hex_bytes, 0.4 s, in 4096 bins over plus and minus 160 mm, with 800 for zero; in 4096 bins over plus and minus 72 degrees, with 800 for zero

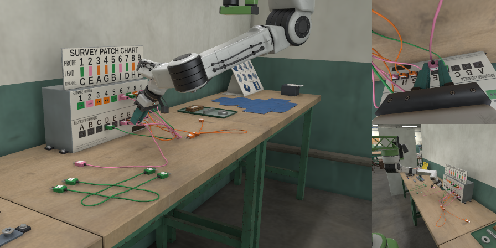R -189 342 1435, -49 82 30, -52 0 -86, 24. Base. Camera 449, 1 24 97, 100 -2 0

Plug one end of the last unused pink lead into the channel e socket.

664782A967FE8017FDD9F800800800
